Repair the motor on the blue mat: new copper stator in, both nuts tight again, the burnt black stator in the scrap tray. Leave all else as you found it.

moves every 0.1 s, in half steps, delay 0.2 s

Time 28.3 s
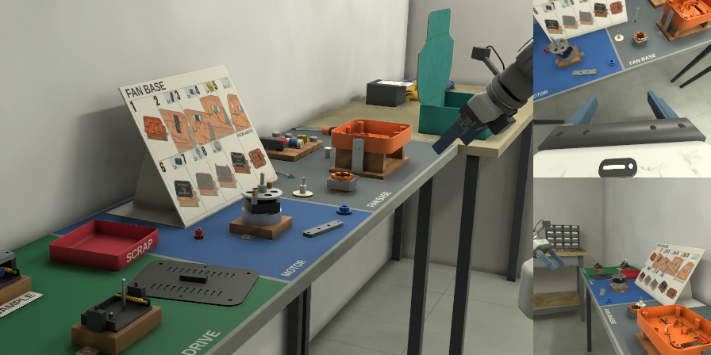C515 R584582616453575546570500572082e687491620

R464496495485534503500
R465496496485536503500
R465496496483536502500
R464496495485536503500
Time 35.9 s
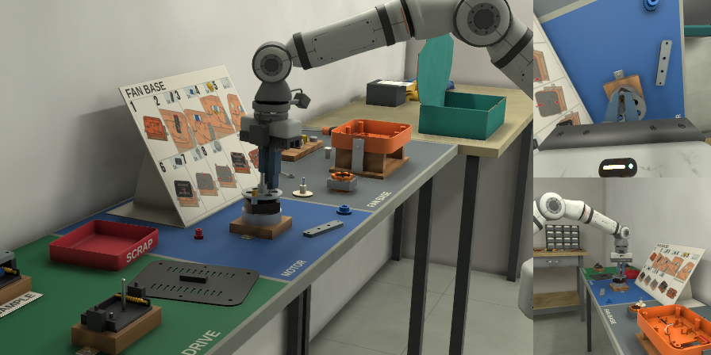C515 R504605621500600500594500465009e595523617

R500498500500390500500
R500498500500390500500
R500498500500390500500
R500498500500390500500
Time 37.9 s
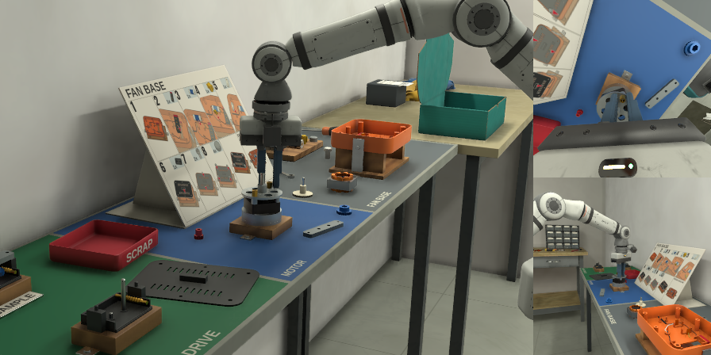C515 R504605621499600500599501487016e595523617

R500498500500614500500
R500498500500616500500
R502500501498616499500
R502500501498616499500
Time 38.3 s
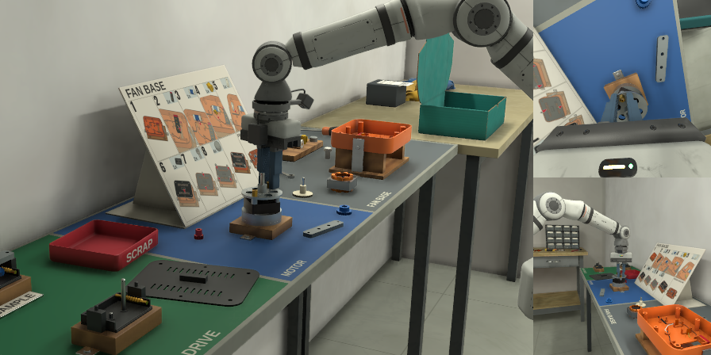C515 R504605621499600500557501418016e595523617

R500500500500616500500
R500500500501614498500
R500500500500614500500
R500500500500616500500
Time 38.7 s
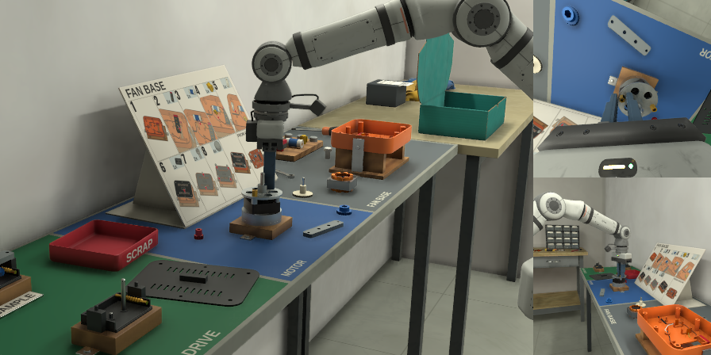C515 R504605621500600500478500403016e595523617

R500498500500616500500
R500498500500616500500
R500500500500616500500
R501500498500614500500
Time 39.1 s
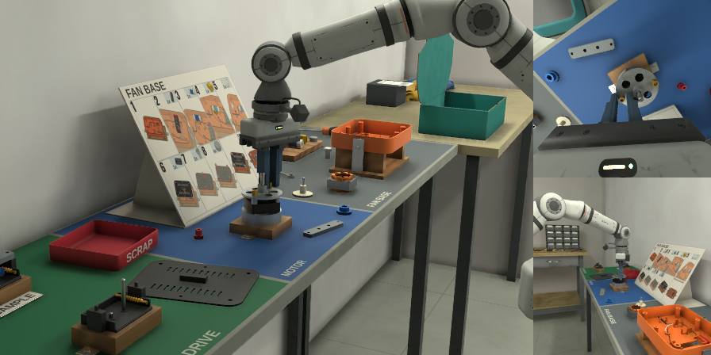C515 R504605622500600500408500461016e595523617

R501500498500614500500
R500498500500616500500
R500498500500612500500
R500500500500592500500
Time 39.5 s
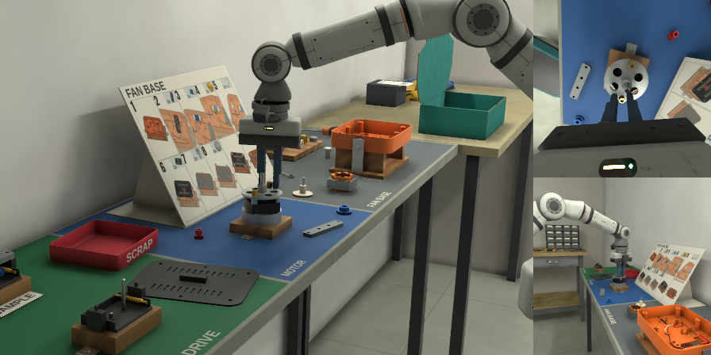C515 R504605621500600500405500532016e595523617

R500500500500568500500
R500500500500538500500
hold
hold
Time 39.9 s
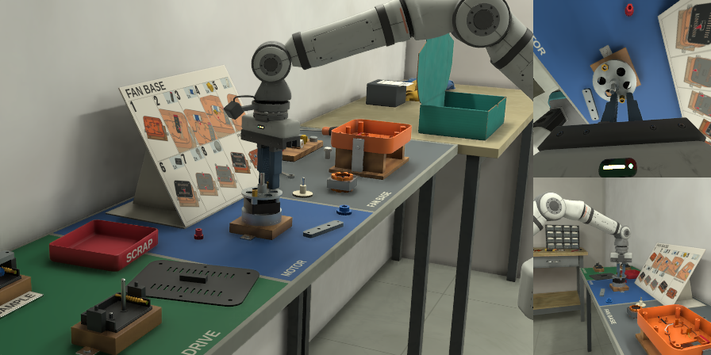C515 R504605621500600500434500575016e595523617

R500498500500500500485
hold
hold
hold
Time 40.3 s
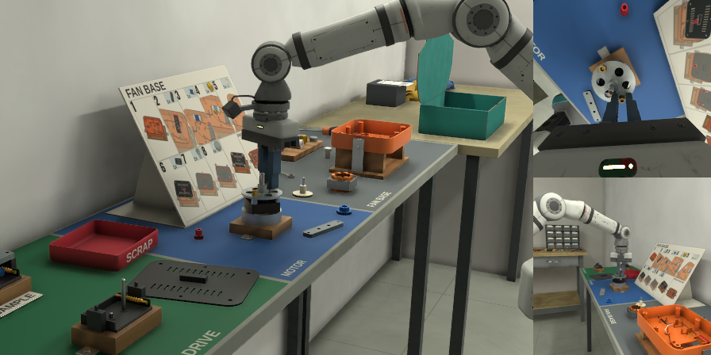C515 R504605621500600500434500575009e595523617

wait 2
R502500501500454500500
R502500501500406500500
R502500501500386500500
R502500501500384500500
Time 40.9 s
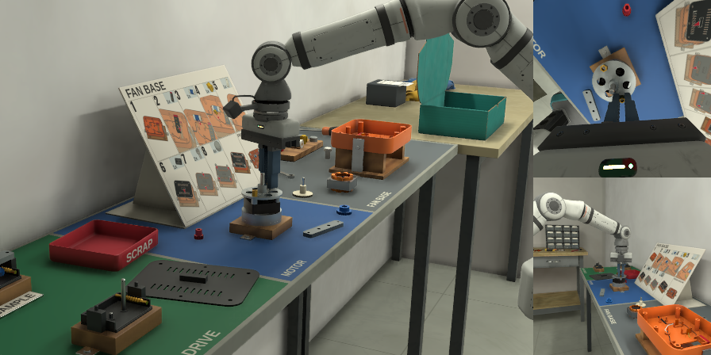C515 R504605621500600500420500559009e595523617

R500500500500384500500
R499500502500384500500
R499500502500384500500
R499500502500384500500
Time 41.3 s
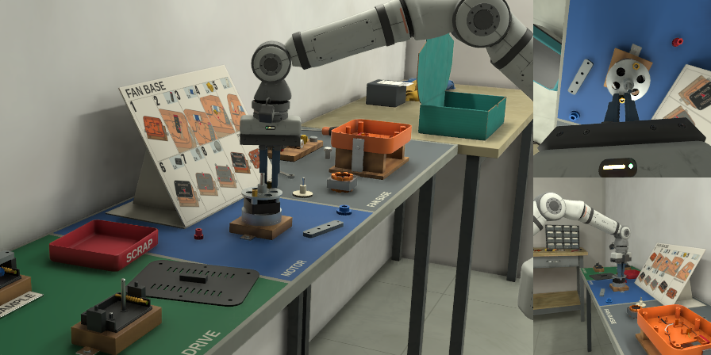C515 R504605621500600500402500480009e594523617

R499500502499386502500
R499500502499386502500
R499500502500384500500
R500500500500384500500
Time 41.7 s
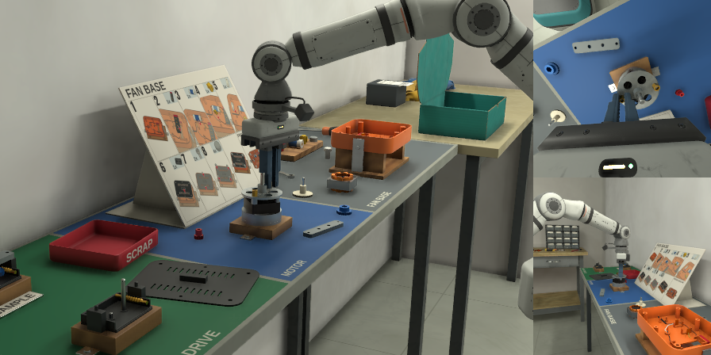C515 R505605621500600500458500409009e595523617

R500500500500384500500
R498500499500384500500
R498500499500386500500
R498500499498386499500
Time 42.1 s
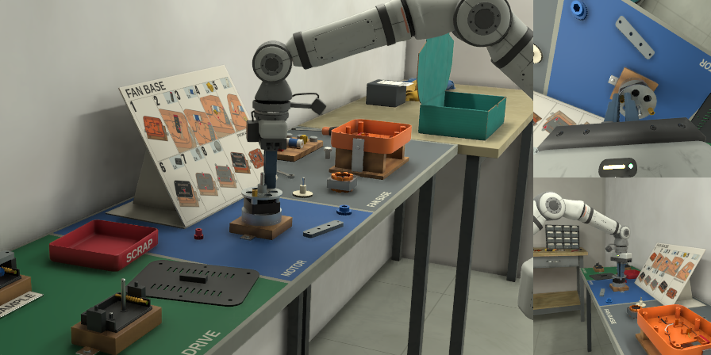C515 R505605621500600500530500405009e595523617

R498500499498384499500
R500500500500384500500
R501500498500384500500
R501500498500384500500
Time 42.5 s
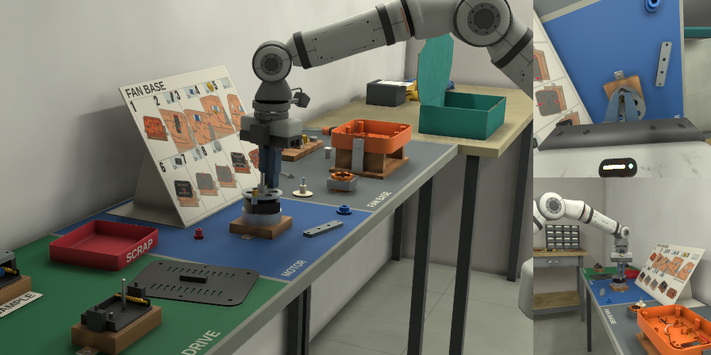C515 R504605622500600500595500468009e595523617

R501500498500384500500
R501500498500386500500
R501500498500386500500
R501500498500388500500
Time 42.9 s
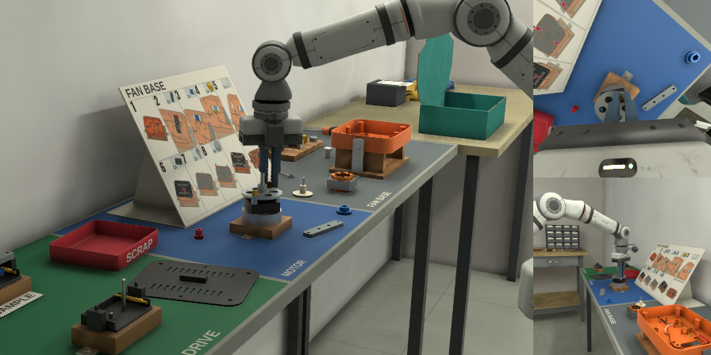C515 R504605622500600500592500540009e595523617

R503500499500406500500
R503500499500432500510
R503500499500464500507
hold
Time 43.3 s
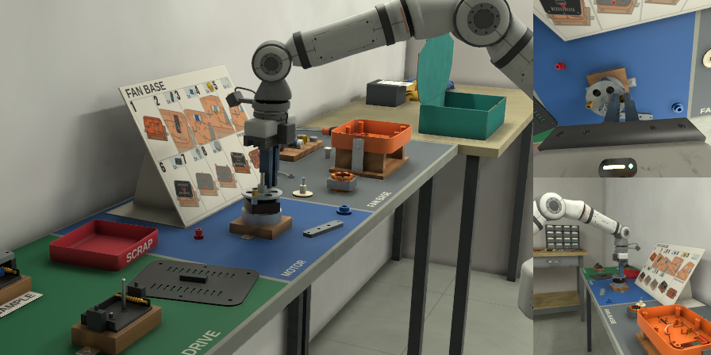C515 R504605621500600500542500591009e595523617

R500500500500498500500
R500500500500508500500
R500500500500546500500
R500498500500590500500
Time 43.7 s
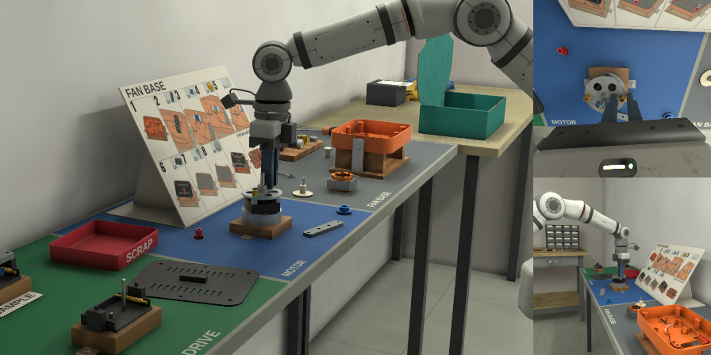C515 R504605621500600500533500595016e595523617

R500498500500612500500
R500500500500614500500
R500500500500614500500
R500500500500616500500
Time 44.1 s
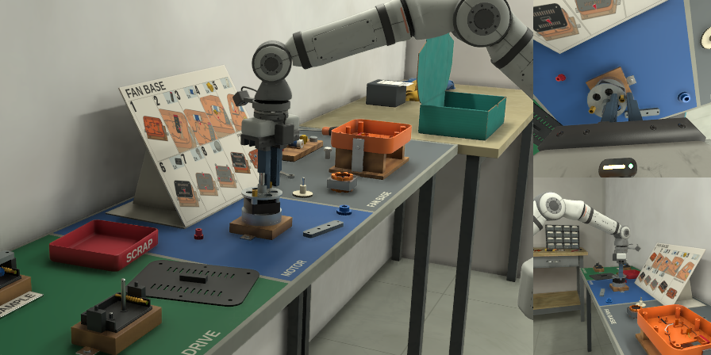C515 R504605621500600500582500557016e595523617

R500498500500616500500
R502498501500616500500
R500500500500616500500
R500500500500616500500
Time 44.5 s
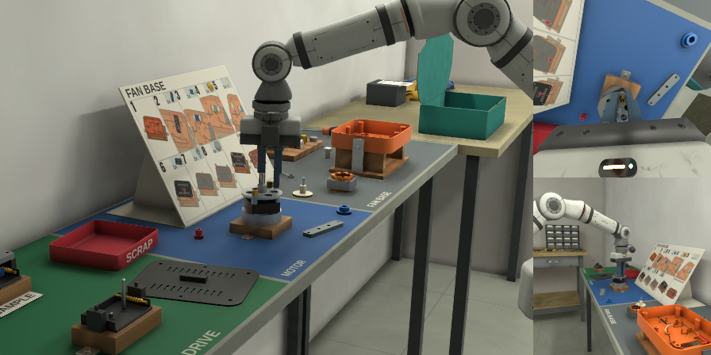C515 R504604621500600500594500467016e595522617

R501500498500614500500
R501498498500614500500
R500498500500616500500
R500500500500616500500
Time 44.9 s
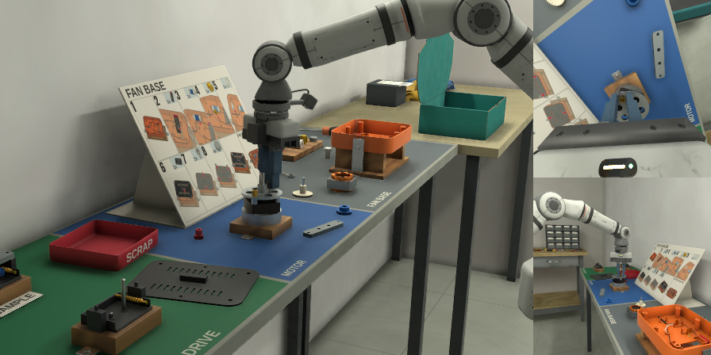C515 R505605621499600500548500412016e595522617

R502500501500616500500
R500500500500614500500
R500500500500614500500
R500500500498616499500
